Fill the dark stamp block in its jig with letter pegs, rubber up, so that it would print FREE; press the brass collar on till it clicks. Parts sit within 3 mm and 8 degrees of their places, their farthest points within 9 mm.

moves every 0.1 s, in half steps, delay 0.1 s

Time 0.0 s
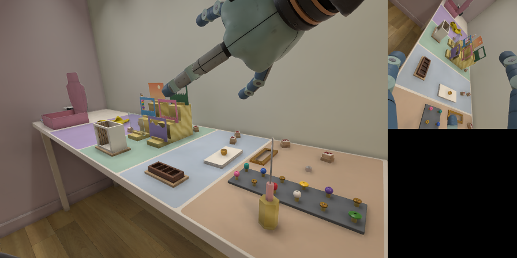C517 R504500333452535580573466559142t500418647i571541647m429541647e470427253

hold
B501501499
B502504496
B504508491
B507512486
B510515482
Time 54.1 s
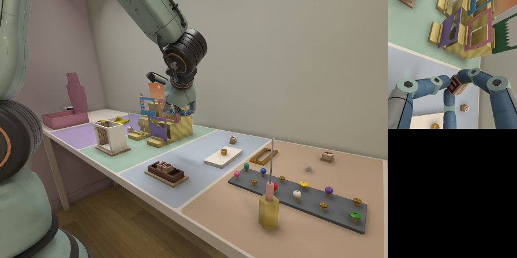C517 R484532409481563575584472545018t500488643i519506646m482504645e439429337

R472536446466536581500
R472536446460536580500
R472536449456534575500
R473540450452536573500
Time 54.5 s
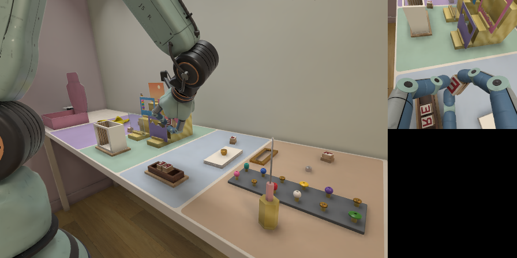C517 R476541395459565564589543514018t500488643i519506646m482504645e448432340

R474544452450536570500
R476548455451536564500
R482552466458530551500
R485556474466522538500
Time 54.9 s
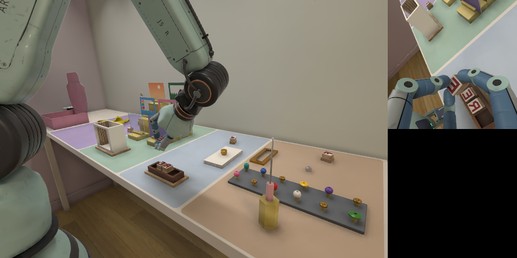C517 R470551385444563554559576472018t500488643i519506646m482504645e460437342

R492546486481512522500
R498530494492504509500
R499514498
hold
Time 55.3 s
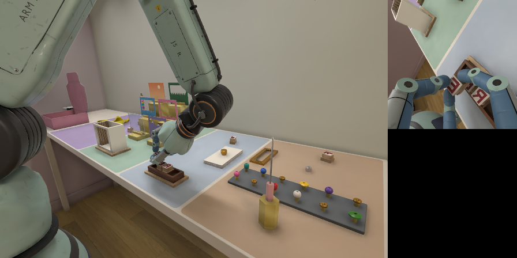C517 R469558383440562551549578462018t500488643i519506646m482504645e467441344

hold
hold
R498500504
R496500511502502499500
R492502519
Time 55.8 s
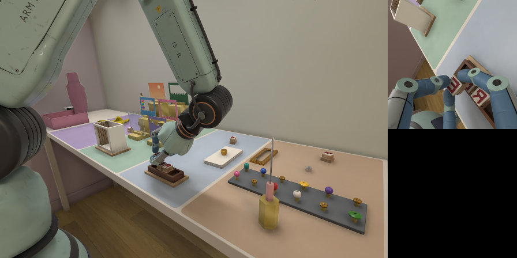C517 R469558384441562551549578462018t500488643i519506646m482504645e466441345

R490504523
R493506518
R496508511
R498510504
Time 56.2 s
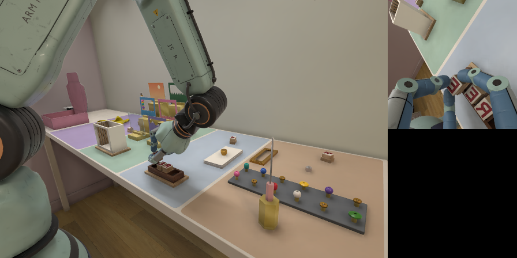C517 R467559388441562552549578462018t500488643i519506646m482504645e466442346

R498514501
R500514500
R499512498
R497508500
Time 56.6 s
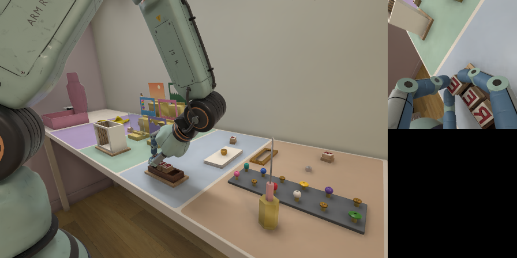C517 R467562388441562552549578462018t500488643i519506646m482504645e468443347

R497504500499502498500
R499502498
R500502497
R502504499
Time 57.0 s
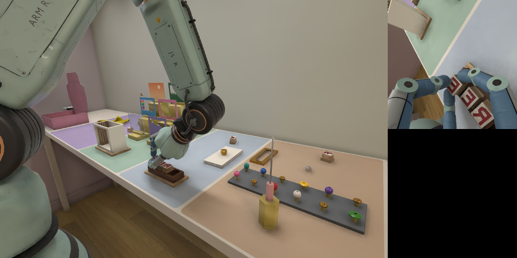C517 R466563388442563552549578461018t500488643i519506646m482504645e468443347

hold
R498504501496500495500
R498504501493500490500
R497504502489500488500
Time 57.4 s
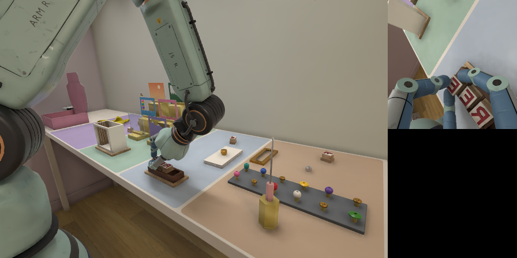C517 R466564388444565551551576460018t500488643i519506646m482504645e467442348

R495504504488500487500
R495504504490500490500
R498504501494500495500
R501504502498500497500
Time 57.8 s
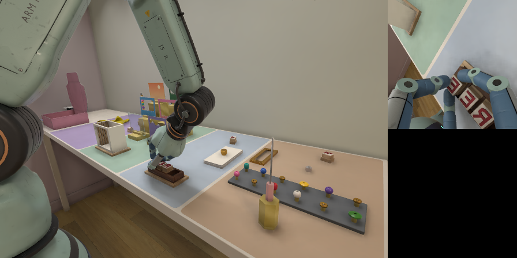C517 R466565388449573546557568454018t500488643i519506646m482504645e462440348

hold
hold
hold
R500498500t500499500i488497495m511497495
R500496500t500494502i495501498m504501498
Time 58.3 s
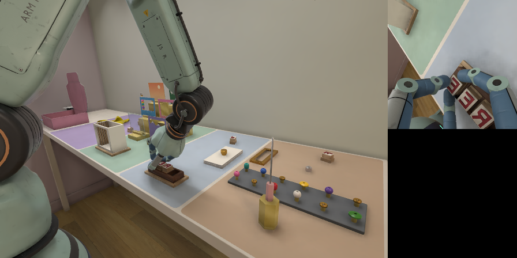C517 R466565388450574545558567454018t500487643i519506646m482504645e462440348

R499492498t500488503i502505500m497506500
R499490498t500487503i504506501m494507501
Rt500491502i504507501m494508501
R500498500m496506501
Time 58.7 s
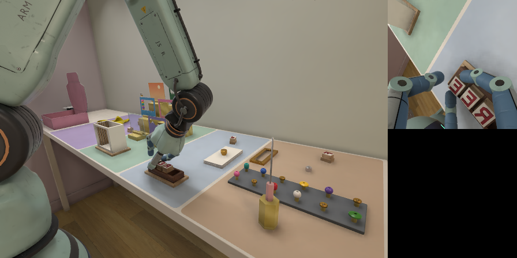C517 R466564388450574545558567454034t500475646i522511646m478510646e461439347

Rt500499501i501502501m499503501
hold
R500498500t500496500i503501500m498502500
R500486500
R501468502t500497500
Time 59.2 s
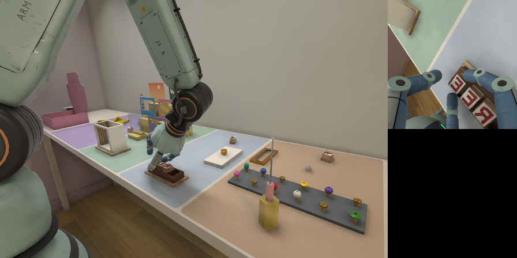C517 R466564388450574545558567454038t500473647i523514647m476514647e461439347

R514442502503508500500
R534426505506520498500m499500500
R570432507513542498500
R602452509518558497500
